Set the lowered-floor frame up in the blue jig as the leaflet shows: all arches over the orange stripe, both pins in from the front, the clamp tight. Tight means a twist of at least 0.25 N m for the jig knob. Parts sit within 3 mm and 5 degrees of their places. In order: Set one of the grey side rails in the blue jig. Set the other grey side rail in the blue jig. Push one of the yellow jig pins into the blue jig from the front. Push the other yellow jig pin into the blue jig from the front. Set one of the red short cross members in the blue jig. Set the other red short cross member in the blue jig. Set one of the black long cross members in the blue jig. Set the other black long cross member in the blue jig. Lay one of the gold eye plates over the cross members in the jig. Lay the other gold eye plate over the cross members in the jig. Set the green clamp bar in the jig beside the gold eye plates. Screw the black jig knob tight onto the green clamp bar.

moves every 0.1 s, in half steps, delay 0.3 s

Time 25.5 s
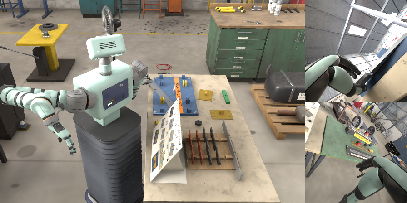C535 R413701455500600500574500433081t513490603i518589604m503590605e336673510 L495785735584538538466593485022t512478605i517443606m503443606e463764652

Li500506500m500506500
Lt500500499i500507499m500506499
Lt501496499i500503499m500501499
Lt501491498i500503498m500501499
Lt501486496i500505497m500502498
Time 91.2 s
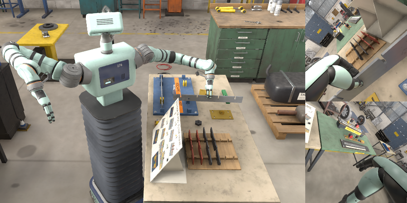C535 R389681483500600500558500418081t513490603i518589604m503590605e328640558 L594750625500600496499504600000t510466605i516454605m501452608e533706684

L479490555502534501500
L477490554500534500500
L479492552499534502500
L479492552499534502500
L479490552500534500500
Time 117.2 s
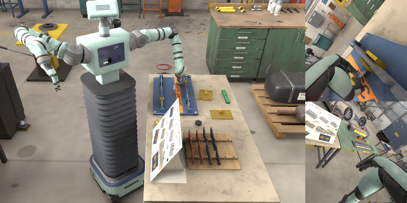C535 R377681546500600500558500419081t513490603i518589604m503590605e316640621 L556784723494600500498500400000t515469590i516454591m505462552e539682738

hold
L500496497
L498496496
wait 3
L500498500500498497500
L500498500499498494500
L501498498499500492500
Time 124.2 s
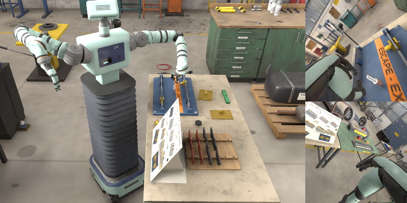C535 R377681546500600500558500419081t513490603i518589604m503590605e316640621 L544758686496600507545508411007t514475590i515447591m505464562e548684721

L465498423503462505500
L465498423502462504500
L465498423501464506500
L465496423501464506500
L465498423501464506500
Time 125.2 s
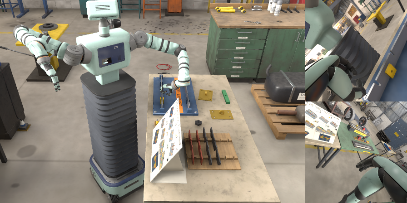C535 R377681546500600500558500419081t513490603i518589604m503590605e316640621 L523758639480598508592521466007t515475590i515447592m505464563e551700694

L476536419497472503500
L485556426496484502500
L495564439497492500500
L499560453
L500548464
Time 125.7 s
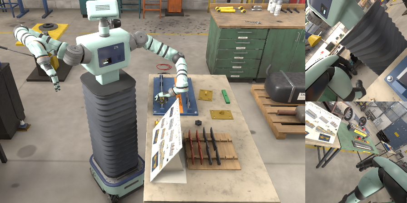C535 R377681546500600500558500419081t513490603i518589604m503590605e316640621 L514762616474596502596526496007t515475590i515447592m505464563e547709681

L502536476
L502520488
hold
hold
hold
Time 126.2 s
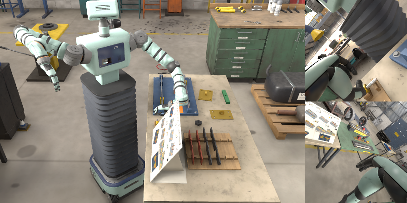C535 R377681546500600500558500419081t513490603i518589604m503590605e316640621 L513776604472596501596528499007t515475590i515447592m505464563e539718667

hold
hold
L502498504
hold
hold
L500498503
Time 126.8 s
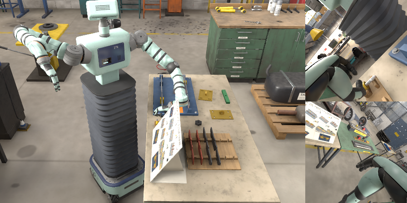C535 R377681546500600500558500419081t513490603i518589604m503590605e316640621 L513778603473596500596527499007t515475590i515447592m505464563e538718666

hold
L499500502
L493512502
L489526501
L487534500498500499500
L489534501
L492528501
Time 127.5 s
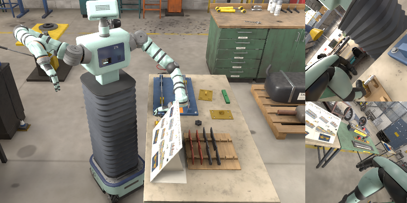C535 R377681546500600500558500419081t513490603i518589604m503590605e316640621 L513779603473596500596527499007t515475590i515447592m505464563e538719666

L493520502
hold
L499500502
hold
hold
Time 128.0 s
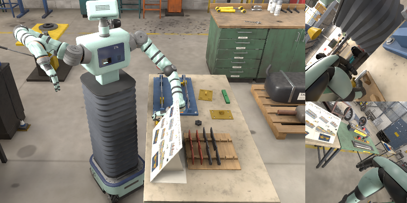C535 R377681546500600500558500419081t513490603i518589604m503590605e316640621 L510788603474596500596526499007t515475590i515447592m505464563e533723664

Lt500498500i500503500
Lt500496500i500505500
hold
Li501505500
Lt500498500i501505500
Lt500498500i501505500
Lt500501500i500501499
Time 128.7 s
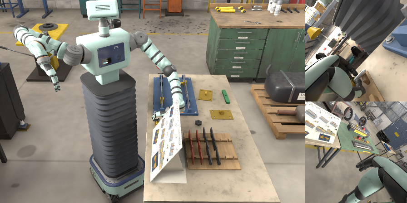C535 R377681546500600500558500419081t513490603i518589604m503590605e316640621 L510789603474597500597526499002t515472590i515450592m505464563e533723664

Lt500498498i500503497m500500498
Lt501494496i501506495m500500497
Lt501492496i501507496
Lt501492497i501507497m500500497
hold
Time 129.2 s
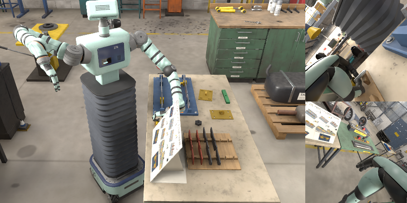C535 R377681546500600500558500419081t513490603i518589604m503590605e316640621 L510789603474597500597526499000t515471590i516454591m505463562e533723664

Lm500500497
Li502507496
Lm500500497
L500496503
L502486504
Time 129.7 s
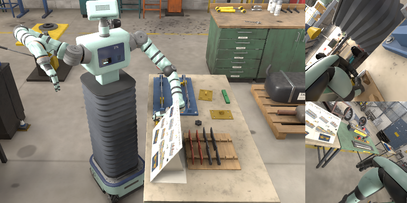C535 R377681546500600500558500419081t513490603i518589604m503590605e316640621 L510789603474597500597526499000t515469589i516455591m505463558e533723664

L505476507m500500498
L505464509
L505456517t501492496i498508496m500499498
L501448527
L500440536
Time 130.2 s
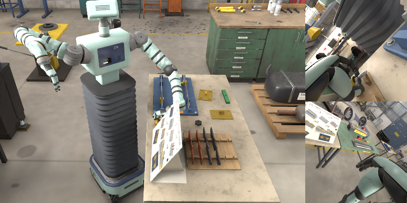C535 R377681546500600500558500419081t513490603i518589604m503590605e316640621 L511786603474597500597526499000t515470590i519455591m505463555e534722666

L498436547502504501500
L495436557503510500500
L495446560501520498500
L493460559500530497500t503491496i499508495
L495478550501536496500
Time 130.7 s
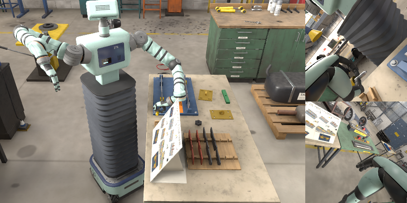C535 R377681546500600500558500419081t513490603i518589604m503590605e316640621 L511772611475597500597525498000t514470590i519456592m505462553e543716677

L496490540502536494500
L497494536502536494500
L498496534501538496500
L496498533499536494500
L496498533499536494500
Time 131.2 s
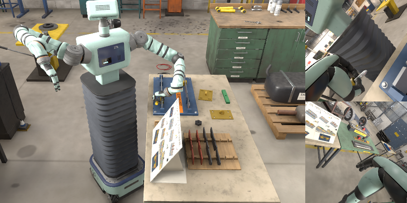C535 R377681546500600500558500419081t513490603i518589604m503590605e316640621 L510763625481598506594520472000t515470590i516455592m505462553e547709683

L498496534499536494500
L497496536498536496500
L495498535498536496500
L495498535497536495500
L498496534497536495500
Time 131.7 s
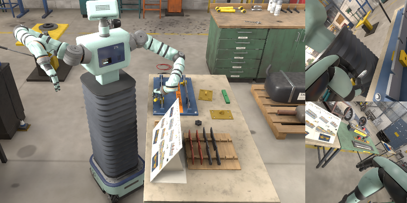C535 R377681546500600500558500419081t513490603i518589604m503590605e316640621 L510763634488599510582516444000t515470590i516455592m505462553e549706681

L500498536497536495500
L497498536497534495500
L497498536497534497500
L497496536497536497500
L497498536495536496500
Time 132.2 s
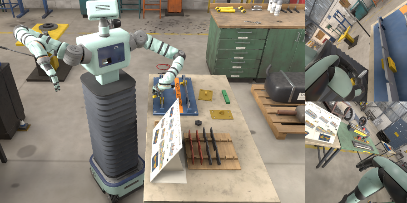C535 R377681546500600500558500419081t513490603i518589604m503590605e316640621 L509763644497600509555509417000t515470590i516455592m505462553e550704682

L497498536495536496500
L497500536496536499500
L498508534496534499500
L499520533494532498500
L500544523497522497500e484540523
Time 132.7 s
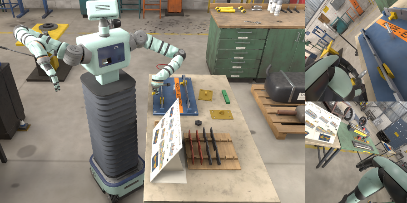C535 R377681546500600500558500419081t513490603i518589604m503590605e316640621 L508763654503600505524504403000t516470590i516455592m505462553e550703685

L498564512498510499500e474556523
L499566504e472554519
L500556503e475544516
L502542501e479534514
L500530500
